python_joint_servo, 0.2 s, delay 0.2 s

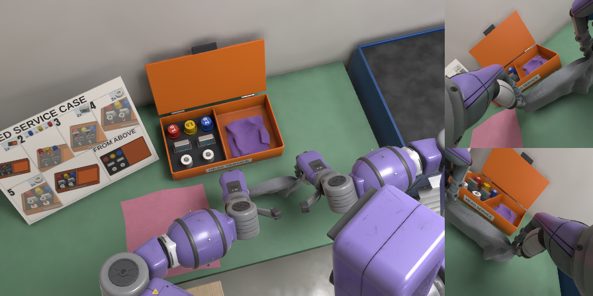R joints 91 43 -93 135 27 -93 95, 420 -90 116, 13 -1 -99, 99 -5 13, 0, tips 14 37 125, 24 50 126, 6 52 126, -10 43 56. L joints 107 47 -110 131 29 -69 91, 446 93 115, 14 -3 -99, -98 17 -14, 0, tips 15 -36 126, 21 -48 125, 4 -50 126, -12 -47 122. Torso joints 494. Base. Camera 69 255 1300, 39 -13 -91, -38 -93 -3
right.servo_j([1.582, 0.759, -1.629, 2.362, 0.463, -1.618, 1.655])
right.gripper.move(0.000)
right.move_thumb(0.014, 0.037, 0.125)
right.move_index(0.024, 0.050, 0.126)
right.move_middle(0.006, 0.052, 0.126)
right.move_ring(-0.010, 0.043, 0.056)
left.servo_j([1.873, 0.828, -1.926, 2.291, 0.507, -1.209, 1.591])
left.gripper.move(0.000)
left.move_thumb(0.015, -0.036, 0.126)
left.move_index(0.021, -0.048, 0.125)
left.move_middle(0.004, -0.050, 0.126)
left.move_ring(-0.012, -0.047, 0.122)
torso.move(0.494)
base.move(0.000, 0.000, 0.000)

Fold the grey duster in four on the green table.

right.servo_j([1.630, 0.741, -1.581, 2.397, 0.502, -1.705, 1.674])
right.move_thumb(0.016, 0.056, 0.118)
right.move_index(0.021, 0.043, 0.122)
right.move_middle(0.005, 0.043, 0.122)
right.move_ring(-0.010, 0.044, 0.056)
left.servo_j([1.950, 0.849, -1.913, 2.336, 0.541, -1.245, 1.600])
left.move_thumb(0.017, -0.059, 0.118)
left.move_index(0.020, -0.040, 0.121)
left.move_middle(0.004, -0.044, 0.123)
torso.move(0.492)
